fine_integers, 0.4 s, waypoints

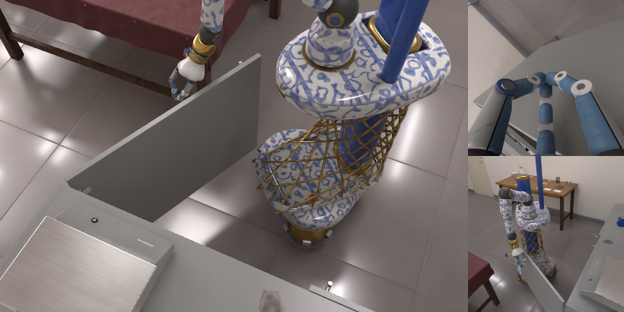R 506 -152 788, 54 13 -83, -69 63 -36, 0, tips 0 -8 147, 7 4 148, -6 4 148. Camera 684 902 2059, -18 -51 -84, -94 35 -1
50575,-15188,78792,-11314,22939,-1785,0,0,-820,14700,653,372,14768,-640,356,14789

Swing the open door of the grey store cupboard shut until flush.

48345,-9436,78694,-11722,22895,-1505,0,0,-408,14449,-119,-8,14379,115,-31,14410
